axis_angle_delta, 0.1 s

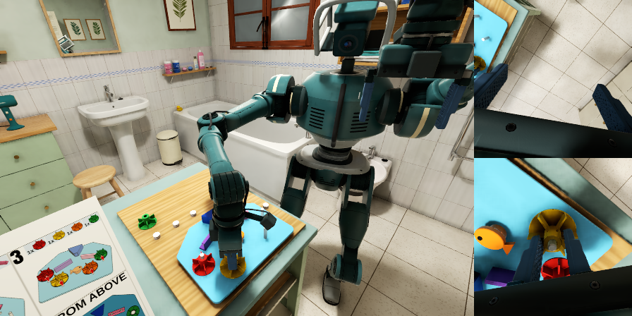R 579 -171 61, 0 -1 -100, 89 46 0, 28. L 402 108 383, 0 0 -100, 0 100 0, 110. Base. Camera 885 11 527, -78 -40 -48, -43 90 -5

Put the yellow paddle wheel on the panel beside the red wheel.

right position: 0.0 0.0 0.0; rotation: 0.27 -0.78 -0.57 0.1; gripper: 3.7
left position: 0.0 0.0 0.0
